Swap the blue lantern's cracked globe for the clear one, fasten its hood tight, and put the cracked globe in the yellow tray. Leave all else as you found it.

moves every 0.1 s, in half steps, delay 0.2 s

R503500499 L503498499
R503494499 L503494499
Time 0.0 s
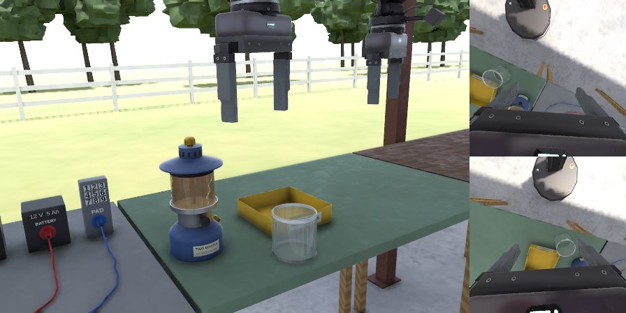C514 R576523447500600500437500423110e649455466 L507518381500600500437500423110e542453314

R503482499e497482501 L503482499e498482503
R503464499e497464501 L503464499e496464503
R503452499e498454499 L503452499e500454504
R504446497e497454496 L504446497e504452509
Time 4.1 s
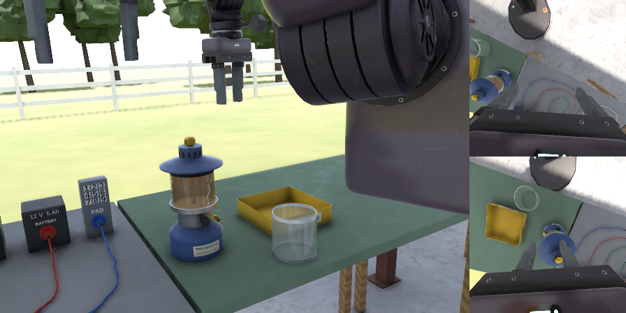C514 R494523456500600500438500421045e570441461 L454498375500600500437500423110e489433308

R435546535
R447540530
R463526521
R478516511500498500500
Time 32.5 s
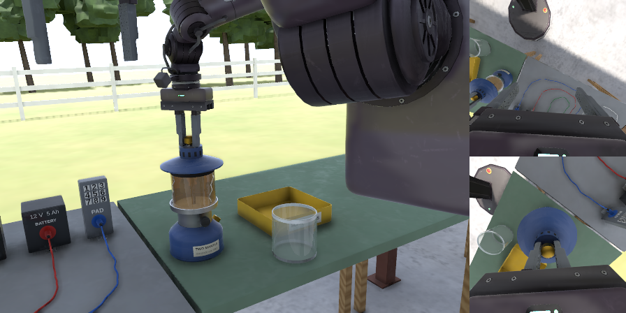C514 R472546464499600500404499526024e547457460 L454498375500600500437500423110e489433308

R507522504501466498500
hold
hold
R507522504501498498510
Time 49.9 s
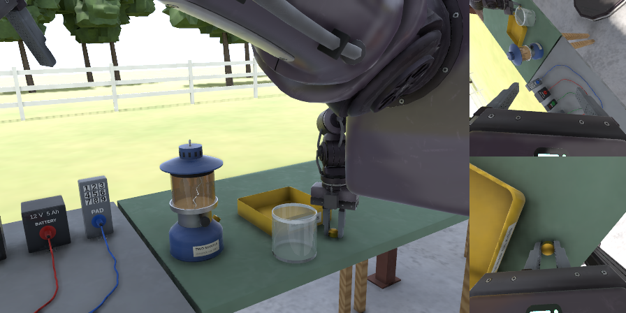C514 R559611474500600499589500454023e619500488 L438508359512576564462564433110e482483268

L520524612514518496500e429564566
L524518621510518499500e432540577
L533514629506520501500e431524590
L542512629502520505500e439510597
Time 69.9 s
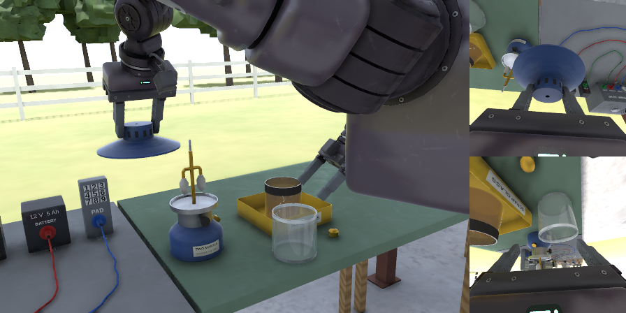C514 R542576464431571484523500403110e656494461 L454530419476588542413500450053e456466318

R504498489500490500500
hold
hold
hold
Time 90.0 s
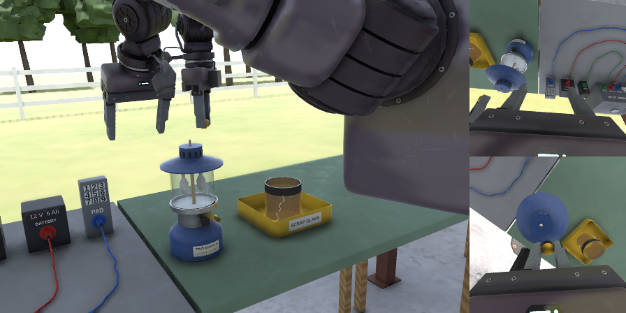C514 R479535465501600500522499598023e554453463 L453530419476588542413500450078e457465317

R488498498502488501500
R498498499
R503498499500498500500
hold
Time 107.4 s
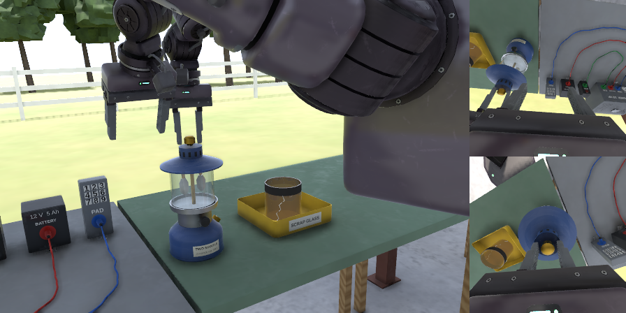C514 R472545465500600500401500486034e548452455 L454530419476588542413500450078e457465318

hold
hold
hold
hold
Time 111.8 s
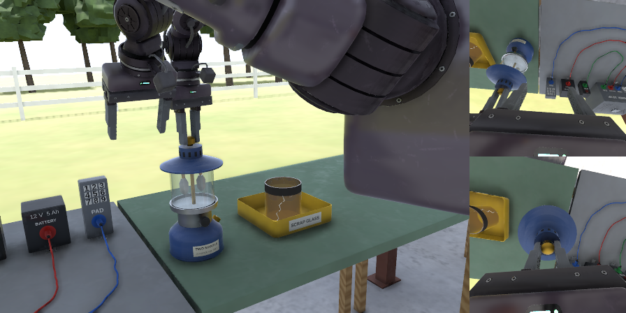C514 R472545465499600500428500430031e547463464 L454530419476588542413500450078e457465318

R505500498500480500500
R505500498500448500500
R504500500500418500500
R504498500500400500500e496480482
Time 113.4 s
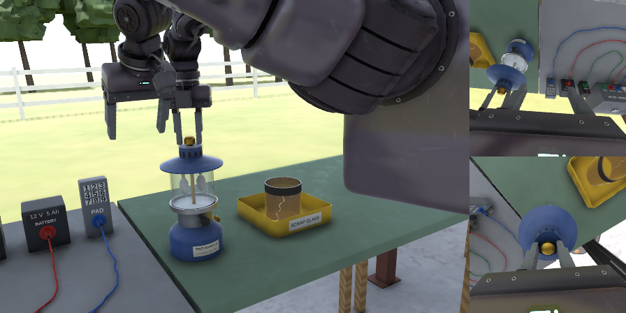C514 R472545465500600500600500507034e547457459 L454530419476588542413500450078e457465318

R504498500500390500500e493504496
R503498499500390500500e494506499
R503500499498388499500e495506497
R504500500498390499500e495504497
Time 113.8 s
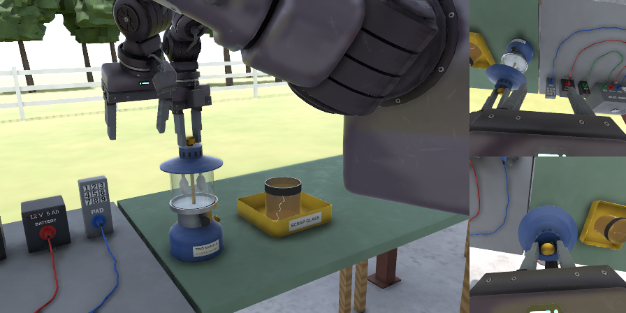C514 R472545465501600500562499578034e547457459 L454530419476588542413500450078e457465318

R504498500500390500500e496506500
R503498499499390502500e497504498
R504500500500390500500e497504498
R504498500500390500500e495504497
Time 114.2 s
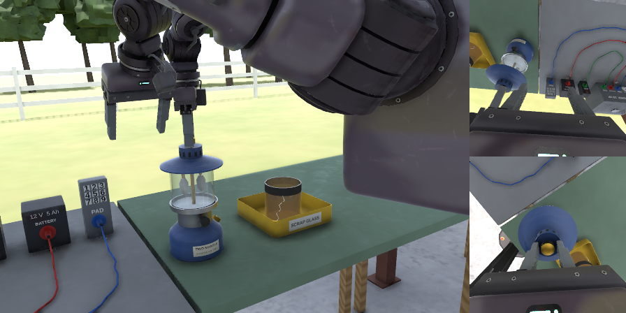C514 R472545465501600501483499599034e547457459 L454530419476588542413500450078e457465318

R504498500500390500500e496506500
R504498500500390500500
R503500499498396499500
R503498499498406499500
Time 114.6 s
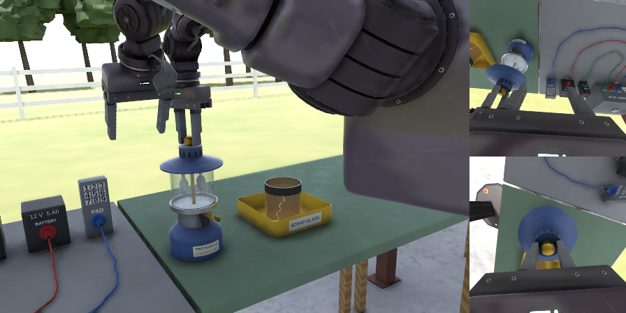C514 R472545465500600501422500562034e547457459 L454530419476588542413500450078e457465318

R503498499500432500500
R504498500500470500500
hold
R504500500
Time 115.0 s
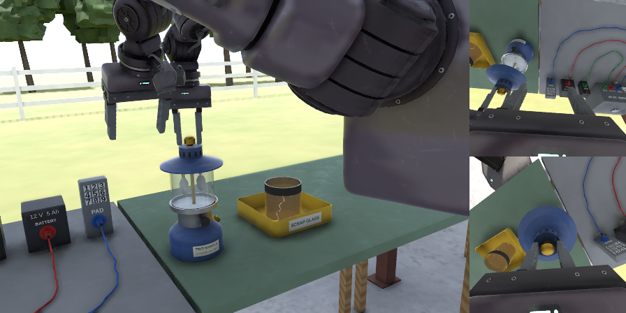C514 R472545465500600500401500488034e547453455 L454530419476588542413500450078e457465318

R504500500499500502478
hold
hold
hold
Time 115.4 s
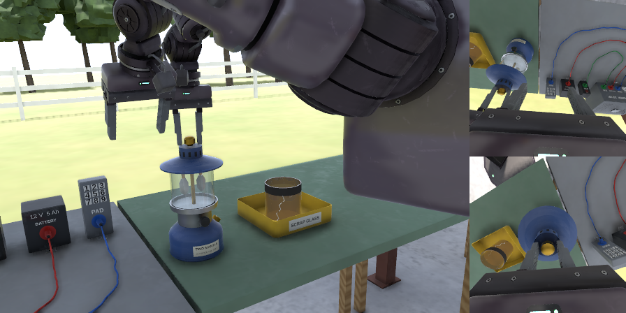C514 R472545465500600500401500486034e548453456 L454530419476588542413500450078e457465318

hold
hold
R503498499500520500500
R503498499500552500500
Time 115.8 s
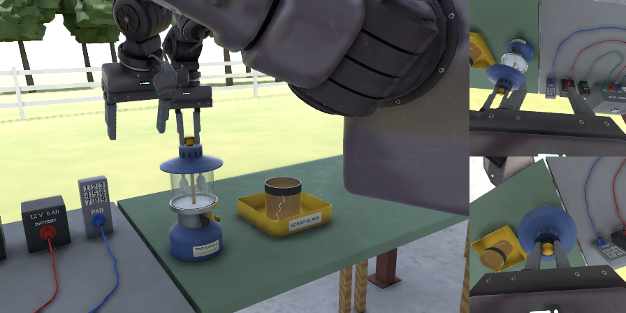C514 R472545465499600500401499485023e548453456 L454530419476588542413500450078e457465318

R503498499500582500500
R503498499500600500500
R503498499500606500500
R503498499500610500500
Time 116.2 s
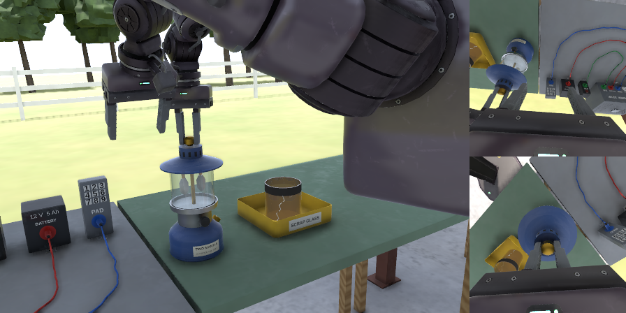C514 R472545465500600500401500512023e547455458 L454530419476588542413500450078e457465318

R503500499500610500500
R503500499500610500500e490520506
R503500499500610500500e492508498
R503500499500610500500e491504495
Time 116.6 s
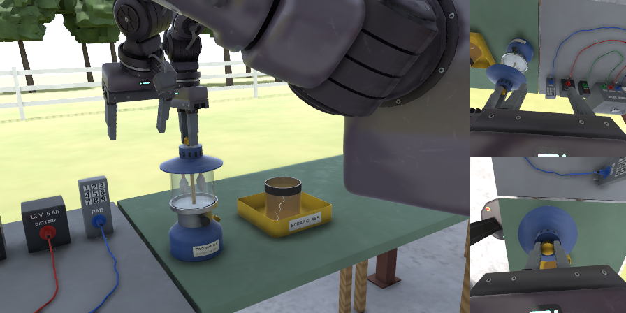C514 R472545465500600500449500586023e547461462 L454530419476588542413500450078e457465318

R503500499500610500500e493506496
R503500499500612500500e493504496
R503500499500612500500e492502493
R503500499500610500500e493504496
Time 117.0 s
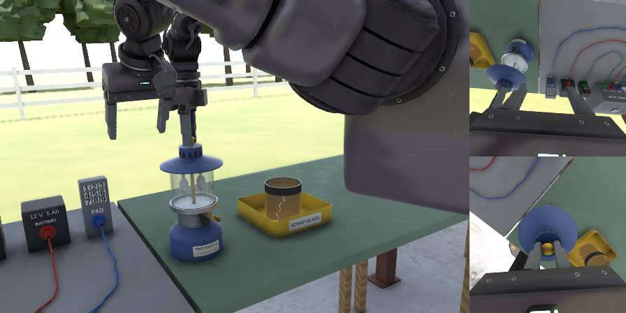C514 R472545465500600500529500596023e546462462 L454530419476588542413500450078e457465318

R503500499501610498500e493508496
R503500499501610498500e493506496
R505500498500610500500e495502497
R505500498500610500500e492506498
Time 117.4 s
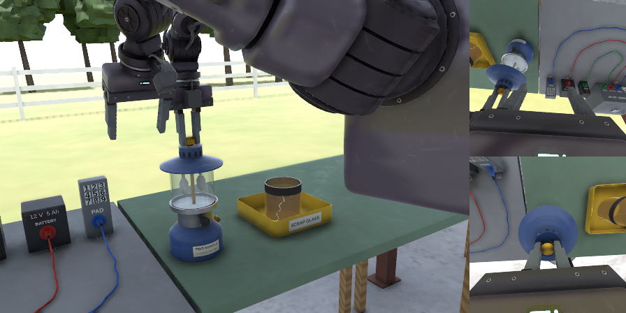C514 R472545465500600500591500542023e546462462 L454530419476588542413500450078e457465318

R503500499501610498500e493508496
R503500499500610500500e492502493
R503500499500612500500e493506496
R503500499500612500500e492508498
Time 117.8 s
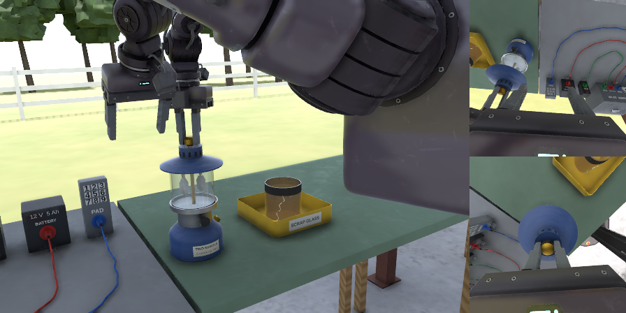C514 R472545465500600500592500461023e547462463 L454530419476588542413500450078e457465318

R503500499500610500500e495502497
R503500499500610500500e493502496
R503500499500610500500e495504497
R503500499500610500500e495506497
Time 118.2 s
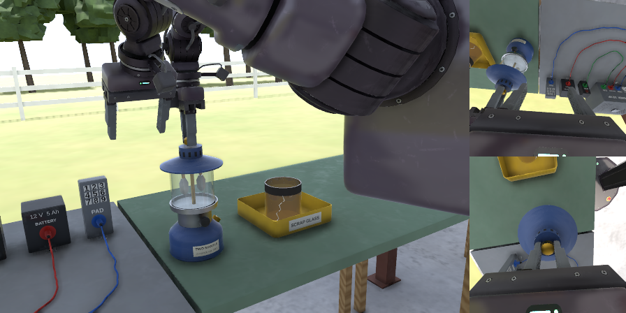C514 R472546465500600500532500405023e547462463 L454530419476588542413500450078e457465318

R503500499500604500500
R503500499500594500500e494516503
R503500499500566500500
R503500499500530500500
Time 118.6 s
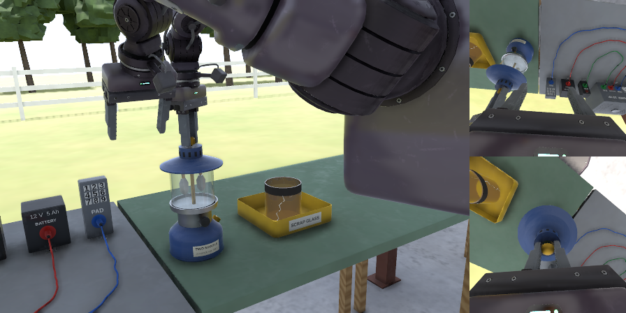C514 R472546465499600500453500412023e547463463 L454530419476588542413500450078e456465318

hold
hold
R503500499500500500511
hold
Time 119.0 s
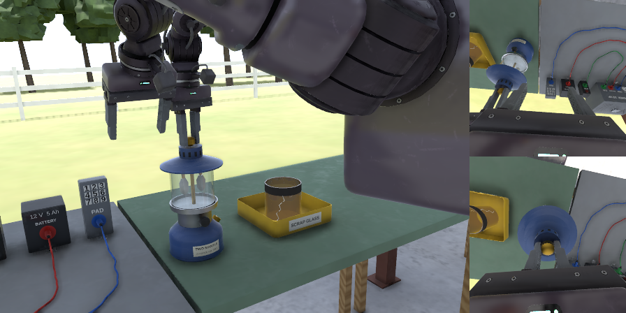C514 R472546465499600500429500430023e546464464 L454530419476588542413500450078e457465318

hold
hold
R505498498500494500500
R505498498500466500500
R504496500500432500500
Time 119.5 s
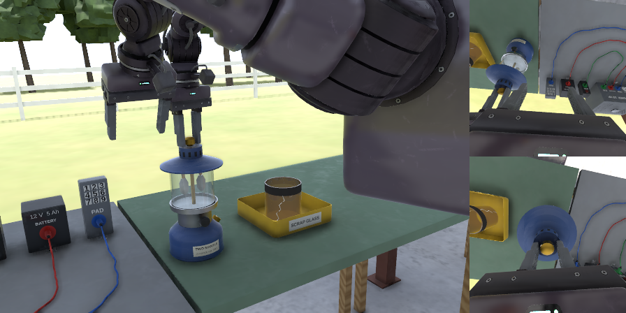C514 R471546465500600500429500430034e546464464 L454530419476588542413500450078e457465318

R504498500500408500500
R504498500500396500500e497478480
R504498497500390500500
R503498499500390500500
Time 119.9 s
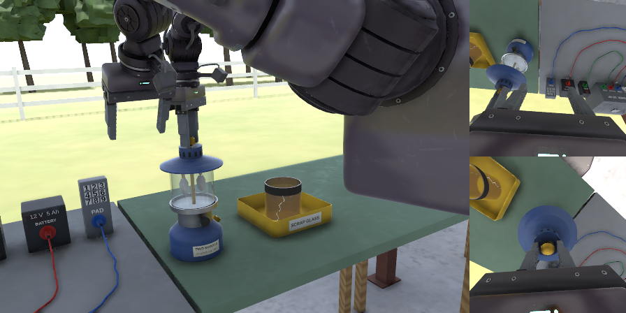C514 R472546465500600500466500406034e547462463 L454530419476588542413500450078e457465318

R504500500500390500500e494496490
R504500500500390500500e496502495
R504498500499390502500e495504497
R504498500500390500500e493504496
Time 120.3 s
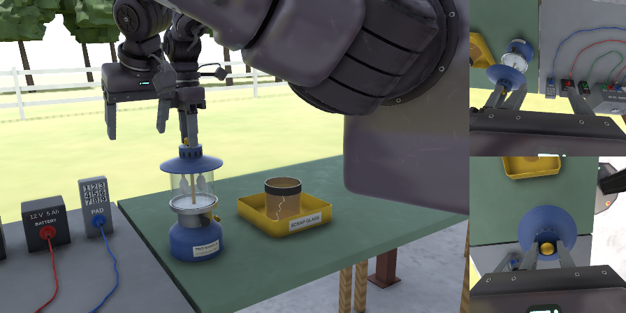C514 R472546464500600500556500417034e547457459 L454530419476588542413500450078e456465318

R504498500500390500500e490506497
R503498499500390500500e491506495
R504500500500390500500e494504494
R504500500500390500500e493504496
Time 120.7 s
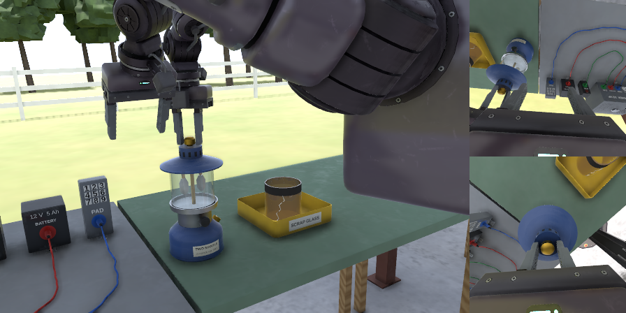C514 R472545465500600500599500486034e547457459 L454530419476588542413500450078e457465318

R504498500500390500500e493504496
R504498500500390500500e492506498
R504498500498390499500e493504496
R503498499498390499500e494502494
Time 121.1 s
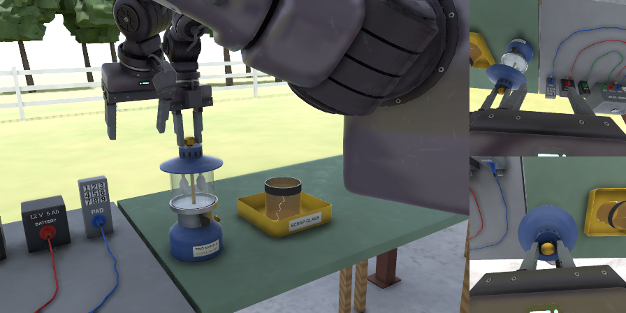C514 R472546465501600500583499556034e547457459 L454530419476588542413500450078e457465318

R503500499500390500500e495504497
R504500500499390502500e496506500
R504498500499390502500e496506500
R504498500500390500500e495504497
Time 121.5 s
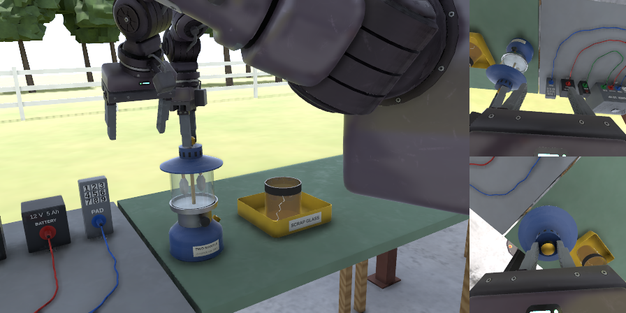C514 R472545465501600501514499599034e546457459 L454530419476588542413500450078e457465318

R504498500500390500500e493502496
R503500499500388500500e495504497
R503500499500390500500e494506499
R503498499500392500500
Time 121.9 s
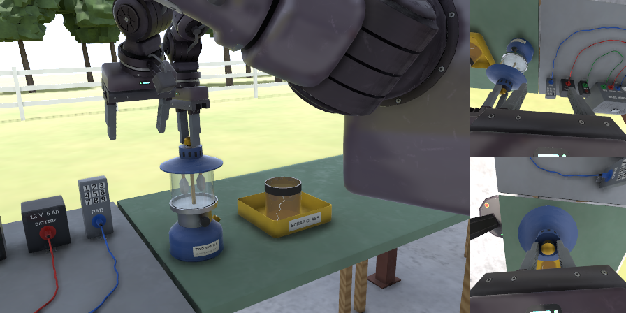C514 R472545465500600501428500570034e547457459 L454530419476588542413500450078e457465318

R503498502500402500500
R504498500498418499500
R505498498498450499500
hold
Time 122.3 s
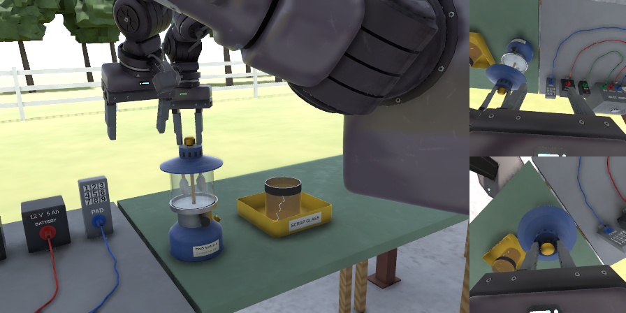C514 R472546465500600501400500508034e547455457 L454530419476588542413500450078e457465318

hold
R502500501500502500478
hold
hold
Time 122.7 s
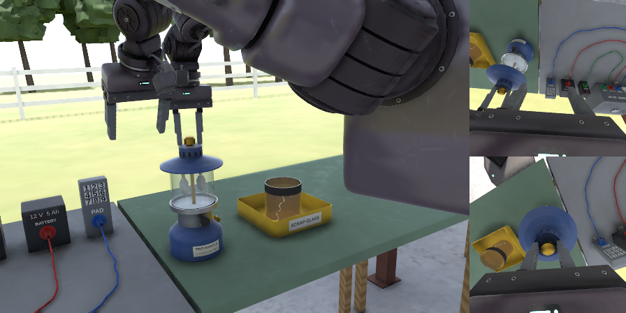C514 R472545465500600500401500485034e547454456 L454530419476588542413500450078e457465318

R505498498
hold
hold
hold
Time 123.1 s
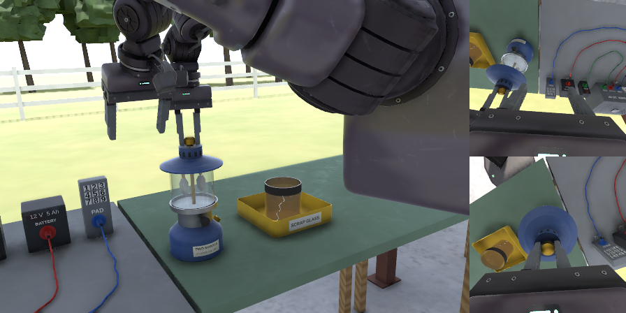C514 R472546465500600500401500486024e547454456 L454530419476588542413500450078e457465318

hold
R503498499501542503500
R503498499501586503500
R503498499500602500500
R503498499500602500500
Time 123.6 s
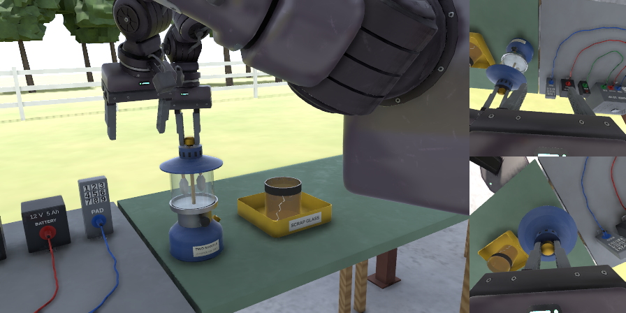C514 R472546465500600501400500508023e547454457 L454530419476588542413500450078e457465318

R503498499501602503500
R503498499502602501500
R504498500502602501500e492520507
R504498500502602501500e496508500
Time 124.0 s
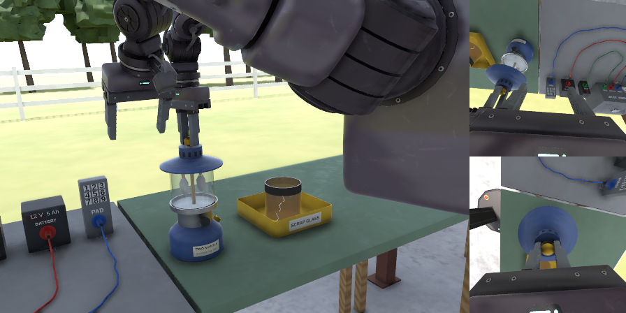C514 R472546465500600500428500569023e546460461 L454530419476588542413500450078e457465318

R504498500502602501500e495506497
R504498500502602501500e493504496
R503498499502602501500e494500494
R504498497502602501500e493504496
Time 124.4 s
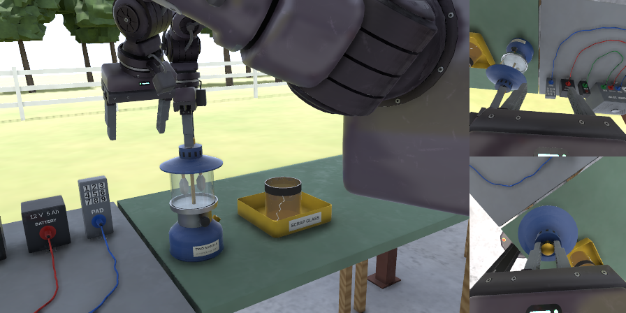C514 R472546465501600500506500600023e546462462 L454530419476588542413500450078e457465318

R504498497502604501500e493504496
R504498500502604501500e494502494
R505500498501602498500e491506495
R505500498501602498500e491506495
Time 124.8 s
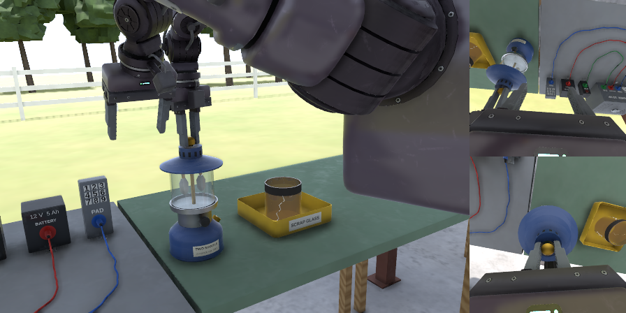C514 R472546465500600499575500566023e546462462 L454530419476588542413500450078e456465318

R504502497501602498500e492504493
R504504497501602498500e491508495
R504504497501604498500e491508495
R504506497501604498500e492510498
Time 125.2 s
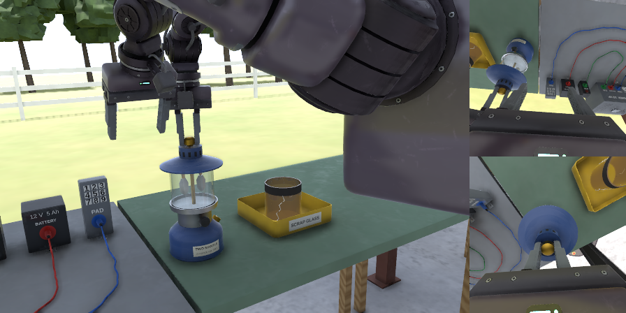C514 R472546465500600499600500495023e547462463 L454530419476588542413500450078e457465318

R504508497501602498500e492510498
R504508497500602500500e492508498
R504510497500602500500e492508498
R503512499500602500500e492508498
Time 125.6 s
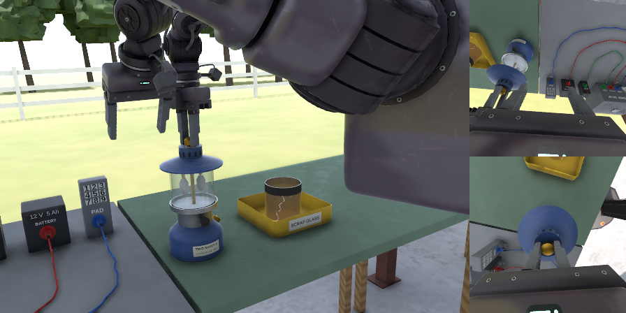C514 R472546465500600500567500426023e546462463 L454530419476588542413500450078e456465318

R503512499500596500500e494510499
R503512499498590499500e494510499
R504512497498584499500e494508499
R505510498500576500500e493508501
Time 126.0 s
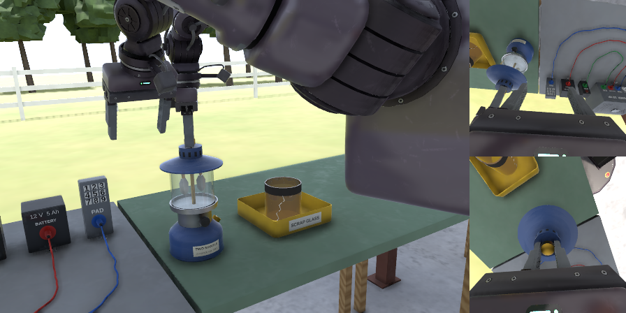C514 R472546465499600500501500400024e547462463 L454530419476588542413500450078e456465318

R505508498500568500500e494514503
R505508498498564499500e493518505
R504508497498554499500
R504508497500544500500
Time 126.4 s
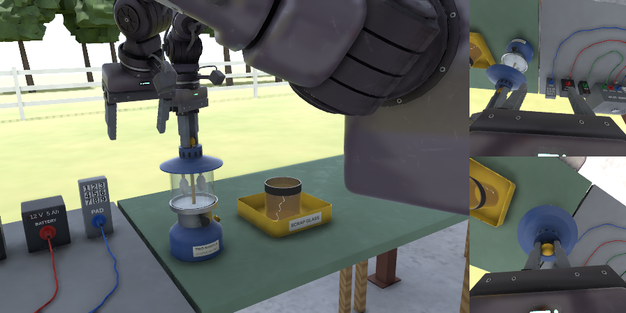C514 R472546465499600500449500414024e547463463 L454530419476588542413500450078e456465318

R504508497500526500500
hold
hold
R503508499500524500500e497506498
